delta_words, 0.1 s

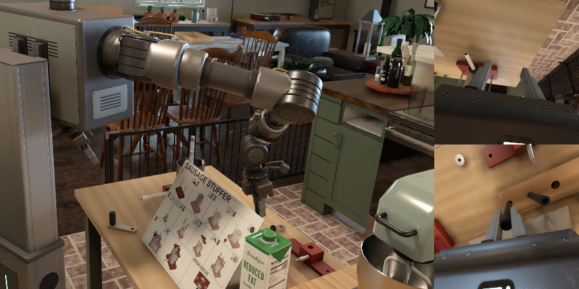R 179 688 1254, 20 98 8, 36 1 -93, 17. L -401 677 1555, 45 87 21, -43 0 90, 56. Base. Camera 852, 2 36 93, 100 -7 0

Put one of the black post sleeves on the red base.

R left 18 up 39 away 26 ccw 5 close 16 L right 0
